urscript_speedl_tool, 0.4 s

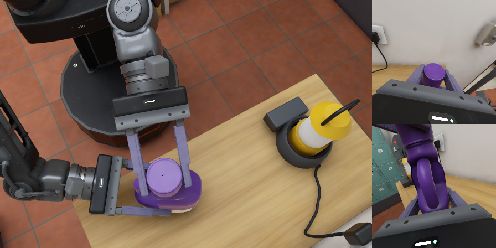R -23 618 94, 97 25 -5, -5 0 -100, 73. L -18 471 86, 19 44 -88, -98 1 -21, 57. Camera 687, 3 93 37, 100 -3 0

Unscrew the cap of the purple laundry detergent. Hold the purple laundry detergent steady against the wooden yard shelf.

speedl(in_tool([0.000, 0.000, 0.000, 0.00, 0.00, 0.00]), a=5) # right
rq_move(108) # right
speedl(in_tool([-0.001, -0.006, -0.003, 1.01, 0.01, -0.49]), a=5) # left
rq_move(146) # left
